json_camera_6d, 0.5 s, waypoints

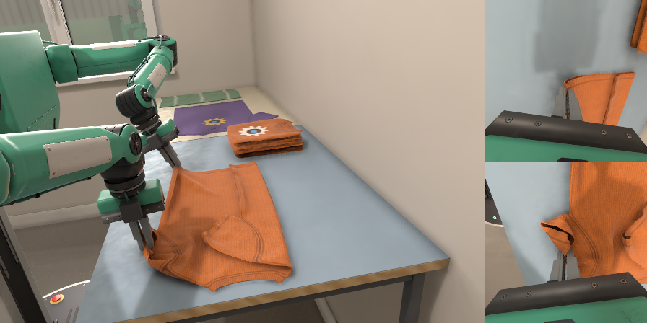R -192 160 671, 14 90 41, 97 -22 14, 4. L -194 6 978, 44 79 41, 89 -41 -17, 3. Base. Camera 428, -9 -91 -40
{"right": {"position": [-0.192, 0.160, 0.671], "rotation": [-0.218, -0.377, 0.900, 0.966, -0.217, 0.143], "gripper": 0.004}, "left": {"position": [-0.194, 0.006, 0.978], "rotation": [-0.037, -0.445, 0.895, 0.895, -0.413, -0.168], "gripper": 0.003}, "base": [0.000, 0.000, 0.000]}

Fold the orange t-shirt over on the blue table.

{"right": {"position": [-0.192, 0.160, 0.671], "rotation": [-0.218, -0.376, 0.901, 0.966, -0.216, 0.143], "gripper": 0.004}, "left": {"position": [-0.204, 0.025, 0.988], "rotation": [-0.112, -0.430, 0.896, 0.867, -0.483, -0.124], "gripper": 0.000}, "base": [0.000, 0.000, 0.000]}
